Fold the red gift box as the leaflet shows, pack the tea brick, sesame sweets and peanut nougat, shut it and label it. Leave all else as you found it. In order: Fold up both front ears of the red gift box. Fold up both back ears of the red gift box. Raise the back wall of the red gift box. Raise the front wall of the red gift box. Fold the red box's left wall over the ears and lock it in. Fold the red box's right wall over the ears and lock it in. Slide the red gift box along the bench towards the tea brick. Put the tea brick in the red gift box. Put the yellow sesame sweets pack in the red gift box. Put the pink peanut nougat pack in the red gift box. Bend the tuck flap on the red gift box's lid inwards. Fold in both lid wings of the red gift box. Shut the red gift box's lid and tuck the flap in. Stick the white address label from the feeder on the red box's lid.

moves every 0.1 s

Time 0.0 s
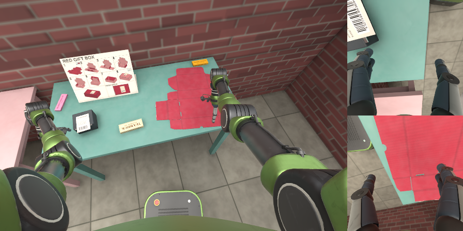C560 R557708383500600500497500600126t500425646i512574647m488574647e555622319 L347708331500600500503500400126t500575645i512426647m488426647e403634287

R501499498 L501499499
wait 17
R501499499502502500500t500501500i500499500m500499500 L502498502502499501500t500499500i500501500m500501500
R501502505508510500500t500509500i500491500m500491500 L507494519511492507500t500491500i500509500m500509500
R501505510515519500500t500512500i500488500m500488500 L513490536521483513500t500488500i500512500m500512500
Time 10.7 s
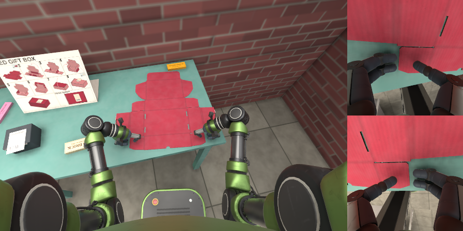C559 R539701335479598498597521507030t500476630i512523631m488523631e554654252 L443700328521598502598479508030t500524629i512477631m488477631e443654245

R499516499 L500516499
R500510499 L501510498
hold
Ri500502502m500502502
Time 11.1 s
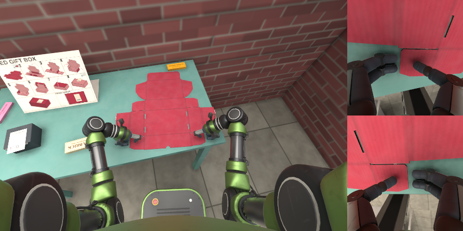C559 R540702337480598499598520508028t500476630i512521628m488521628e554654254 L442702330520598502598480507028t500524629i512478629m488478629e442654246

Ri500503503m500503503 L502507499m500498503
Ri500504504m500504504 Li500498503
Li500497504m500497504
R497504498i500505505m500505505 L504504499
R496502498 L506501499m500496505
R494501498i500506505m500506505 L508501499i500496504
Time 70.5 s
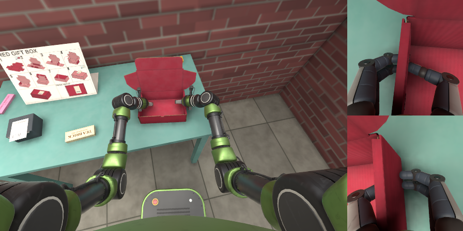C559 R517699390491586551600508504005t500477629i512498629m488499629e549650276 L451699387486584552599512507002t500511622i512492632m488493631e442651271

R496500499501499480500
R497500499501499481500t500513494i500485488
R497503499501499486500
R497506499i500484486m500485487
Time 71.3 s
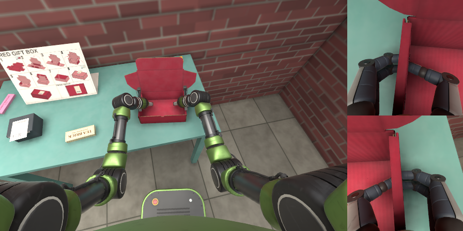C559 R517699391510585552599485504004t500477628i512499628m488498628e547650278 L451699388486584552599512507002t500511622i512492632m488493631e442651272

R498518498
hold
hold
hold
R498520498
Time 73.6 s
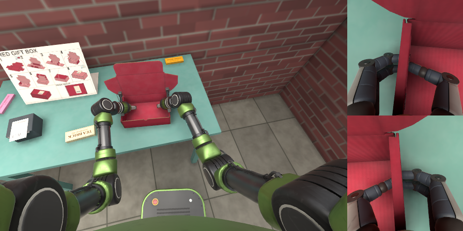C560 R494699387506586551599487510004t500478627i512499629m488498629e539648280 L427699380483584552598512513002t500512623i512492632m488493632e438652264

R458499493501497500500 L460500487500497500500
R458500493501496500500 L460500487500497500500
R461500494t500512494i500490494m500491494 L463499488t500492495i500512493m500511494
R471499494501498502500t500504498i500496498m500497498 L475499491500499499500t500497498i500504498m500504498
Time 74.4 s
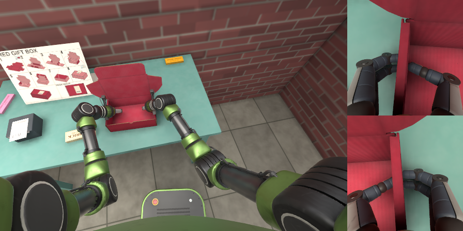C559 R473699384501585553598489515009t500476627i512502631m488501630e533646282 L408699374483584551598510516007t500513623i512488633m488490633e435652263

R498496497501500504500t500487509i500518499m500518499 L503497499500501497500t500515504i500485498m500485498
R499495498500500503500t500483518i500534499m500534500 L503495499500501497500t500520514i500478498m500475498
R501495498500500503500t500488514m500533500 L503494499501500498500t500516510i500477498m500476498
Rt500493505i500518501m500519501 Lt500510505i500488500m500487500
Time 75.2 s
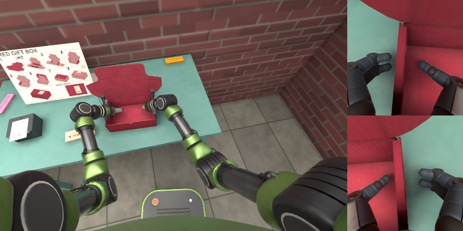C559 R472697383496585553599495515055t500462637i512534632m488534631e534646281 L409697374488585552599506515050t500534632i512466632m488466632e434652264

Rt500503495
hold
hold
R502499498 L501499498
hold
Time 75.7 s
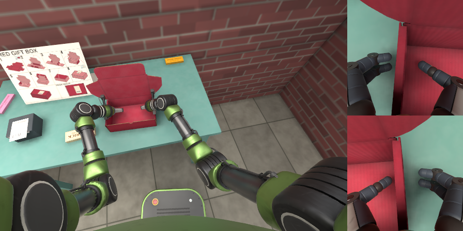C559 R472697383497585553599495515050t500466631i512533632m488533632e534646281 L409697374487585552599506515050t500534631i512467632m488467632e434652263

hold
hold
L501498500
R501495500e499495501 L501495500e499496502
R501488499e499489501 L501488500e499489502
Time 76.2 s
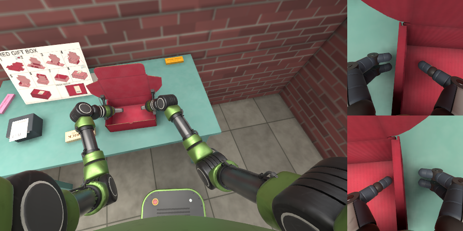C560 R472697383497585553599495515050t500466631i512533632m488533632e534647281 L409697374487585552599506515050t500534631i512467632m488467632e434652263

R501479499e499481501 L501480499e499481502
R501472499e499476501 L501472499e499476502
R501468499e499474501 L501468498e499474502
R501470499e499474501 L501469499e499474502
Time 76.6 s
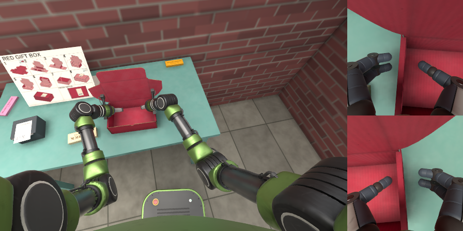C560 R472696383497585553599495515050t500466631i512533632m488533632e535645281 L409696374487585552599506514050t500534631i512467632m488467632e434651263

R501473499e499474501 L501472499e499474502
R501475499e499474501 L501475499e499474502
R500474499e499474501 L501474499e499474502
R500474499e499474501 L501475499e499474501
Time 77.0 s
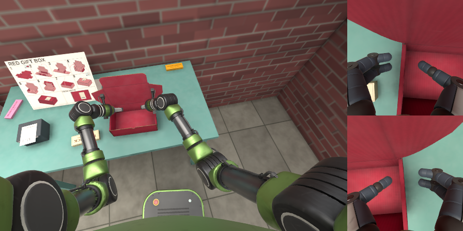C560 R472695383497585553599495515050t500466631i512533632m488533632e535646281 L409695374487585552599506514050t500534631i512467632m488467632e434651263

R501473499e499474501 L501474499e499474502
R501474499e499474501 L501474499e499474502
R501475499e499474501 L501475499e499474502
R501480499e499474501 L501479499e499474501
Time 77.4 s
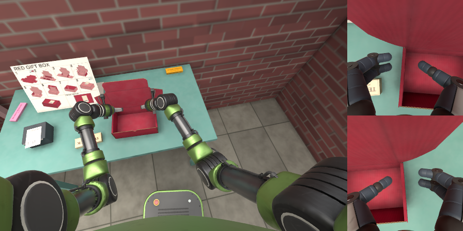C559 R472695383497585553599495515050t500466631i512533632m488533632e534647281 L409695374488585552599506514050t500534631i512467632m488467632e434652263

R501487499e499480501 L501486499e499480501
hold
hold
hold
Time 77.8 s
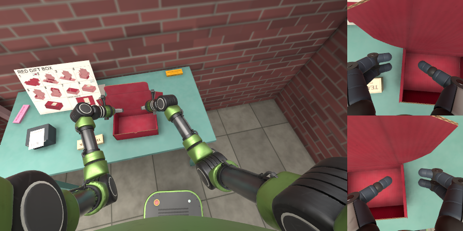C559 R472697383497585553599495515050t500466631i512533632m488533632e534647281 L409697374488585552599506514050t500534631i512467632m488467632e434652263

hold
Lt500503502i500498502m500498502
Lt500513510i500488510m500488510
Lt500528515i500474515m500474515
Lt500535512i500465512m500465512
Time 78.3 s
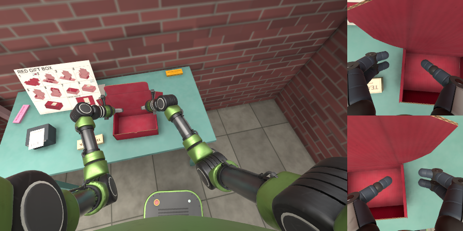C559 R472697383497585553599495515050t500466631i512533632m488533632e535647281 L409697374488585552599506514074t500546640i512455641m488455641e434652263

Lt500525506i500476506m500476506
L501499499
Lt500507499i500493499m500494499
Li500495499
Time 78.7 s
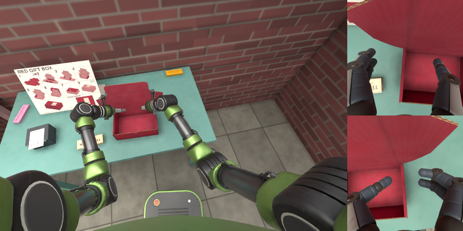C560 R472697383497585553599495515050t500466631i512533632m488533632e535647281 L409697374487585552599506515123t500571646i512431647m488431647e434652263

hold
Rt500496503i500504503m500504503 Lt500501500i500499500m500498500
Rt500478509i500521509m500521509
Rt500454507i500547507m500547507
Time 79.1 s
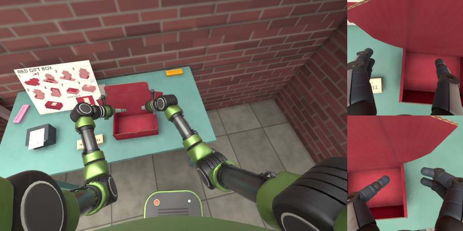C559 R472697383497585553599495515073t500454637i512544638m488544638e535647281 L409697374487585552599506515126t500576645i512426646m488426646e434652263

Rt500441495i500556498m500556498
Rt500452488i500547490m500547490
Ri500526489
Rt500488493i500513492m500514492
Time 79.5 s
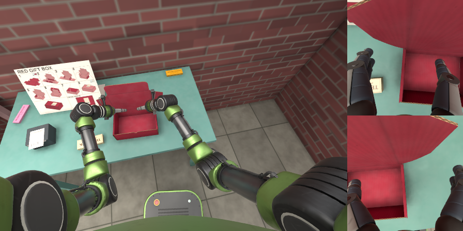C560 R472697383497585553599495515126t500401630i512596633m488596633e535647281 L409697374487585552599506515126t500576645i512426647m488426647e434652263

hold
Rt500500499i500501499m500500499 Lt500499500i500501500m500501500
R513495496t500511507i500489506m500488507 L489502495499508503500t500490500i500509500m500509500
R533489490t500513509i500487508m500487508 L470506488497520510500t500488500i500512500m500512500
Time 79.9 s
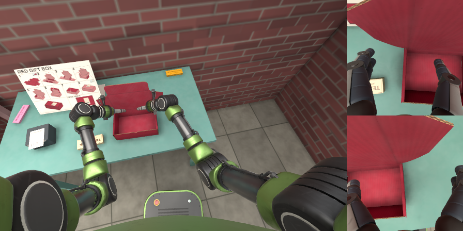C560 R474697382497585553599495515126t500402631i512595633m488595633e535647280 L407698373488585552599508510122t500570646i512431647m488431647e434652264

R551483486t500512509i500488508m500488508 L451511482495532516500t500488500i500511500m500511500
R559481483500501500500t500502501i500499501m500498501 L440513478494539520500t500489500i500511500m500510500
R562481484499502500500t500514507i500489506m500488506 L443514480494539519500t500489500i500511500m500511500
R565482485498504500500t500507504i500496502m500496502 L452514484494535517500t500490500i500510500m500511500
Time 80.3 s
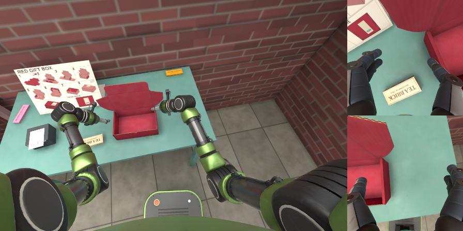C559 R494690377497585553599495513126t500414638i512586639m488585639e544651271 L388703367492585552590529466094t500556646i512445647m488445647e426649271

R567482486497505500500t500513507i500490505m500491505 L465514485493531516500t500492501m500506501
R570482487496506501500t500516507i500488505m500489505 L475513481491529517500t500498500i500502500m500502500
R572482487495507501500t500498500i500500501m500501500 L483513468489531520500t500494500i500505500m500505500
R573483487495508501500t500490495i500506497m500506497 L488512454486534523500t500483499i500513500m500513499
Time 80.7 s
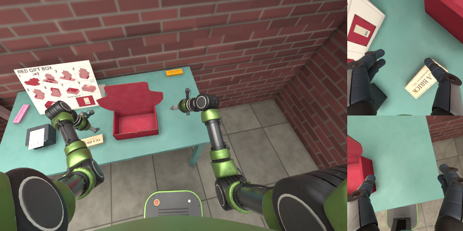C560 R515685373499587549600497508126t500426644i512577643m488577643e550653263 L379707361493588546568539437084t500551646i512449647m488449647e421647275

R573483487495508501500t500487494i500509496 L491512445485535525500t500497500i500503500m500501500
R573483487495509501500 L493510443484534524500t500505500i500497500m500497500
R573482488494509501500m500502499 L495507455488527519500
R573483488494509500500 L498504474492515511500t500506499
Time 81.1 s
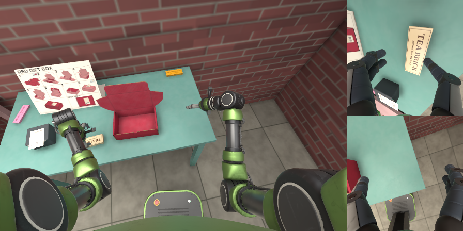C559 R543678368502590543600499497126t500413638i512586639m488586639e553654261 L375711341484592535523538410082t500550646i512451647m488451647e428651267

R573483489494508500500 L499501490497506505500
R572483489495508500500 L500500498
R572483489495508501500
R573483488495508501500
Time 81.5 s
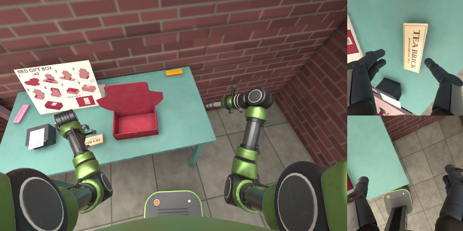C560 R568673364504593537599500487126t500413638i512586639m488586639e558653264 L375712340483592534519537409083t500551645i512450647m488450647e429651265

R558486489495507501500
R534491493497504500500
R513496497
hold
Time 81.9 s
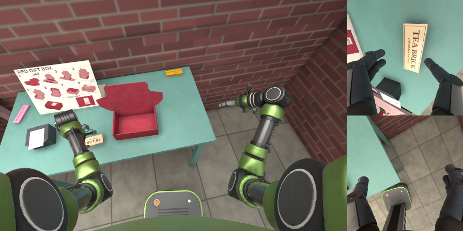C559 R579670362505594534599500483126t500413638i512586639m488586639e561652267 L375712340482592534519537409083t500551645i512450647m488450647e429651265

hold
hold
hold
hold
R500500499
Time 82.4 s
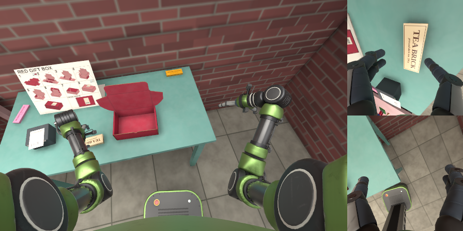C559 R580670362506594534599500483126t500413638i512586639m488586639e562652267 L375712340482592534519537409083t500551645i512450647m488450647e429651265

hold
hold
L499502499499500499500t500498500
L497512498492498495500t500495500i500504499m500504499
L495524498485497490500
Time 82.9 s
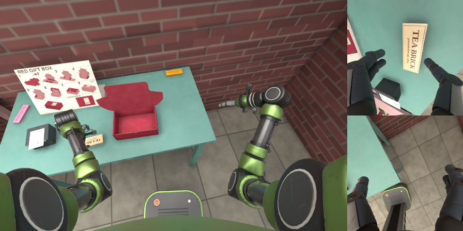C559 R579670362506594534599500483126t500413638i512586639m488586639e561652267 L375712340483593533520536409083t500550645i512450647m488450647e428651266

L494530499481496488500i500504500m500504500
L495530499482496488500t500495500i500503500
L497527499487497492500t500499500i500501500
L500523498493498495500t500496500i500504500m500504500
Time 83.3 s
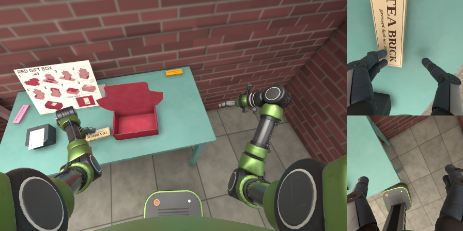C560 R579670362506594534599500483126t500413638i512586639m488586639e562652267 L373723339495599513527514405073t500545645i512455646m488454647e418643281

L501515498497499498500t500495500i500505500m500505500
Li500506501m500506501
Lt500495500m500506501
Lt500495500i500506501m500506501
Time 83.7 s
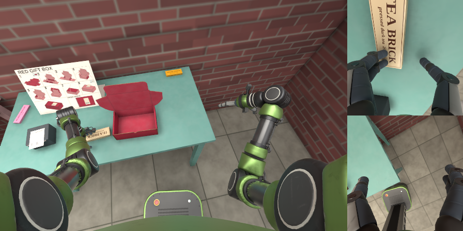C559 R579670362506594534599500483126t500413638i512586639m488586639e560652269 L372725341496599512529512405067t500540645i512456645m488455646e415642284

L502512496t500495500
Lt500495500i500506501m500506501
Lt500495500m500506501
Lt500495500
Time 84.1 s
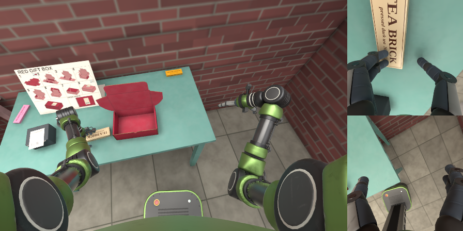C559 R579670362506594534599500483126t500413638i512586639m488586639e561652268 L372725341496599512529513405060t500534645i512457645m488457645e416643283

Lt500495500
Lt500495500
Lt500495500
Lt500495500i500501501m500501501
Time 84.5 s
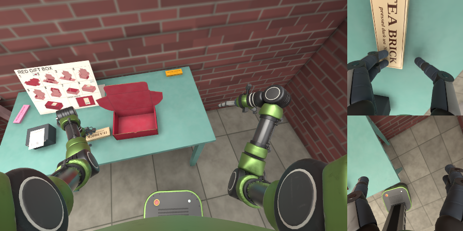C559 R579670362506594534599500483126t500413638i512586639m488586639e561652268 L372725341496599512529513405054t500528645i512457645m488457645e416643283

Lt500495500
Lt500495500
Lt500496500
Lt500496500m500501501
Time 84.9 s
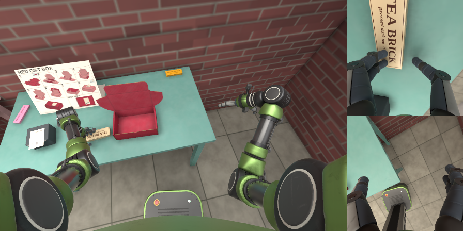C559 R579670362506594534599500483126t500413638i512586639m488586639e561652268 L372725341496599512529513405050t500523645i512456645m488455645e416643283

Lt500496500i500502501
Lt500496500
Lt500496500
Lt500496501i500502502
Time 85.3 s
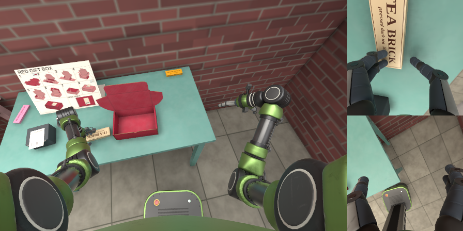C559 R579670362506594534599500483126t500413638i512586639m488586639e561652268 L372725341496599512529513405045t500518645i512456645m488455645e416643283

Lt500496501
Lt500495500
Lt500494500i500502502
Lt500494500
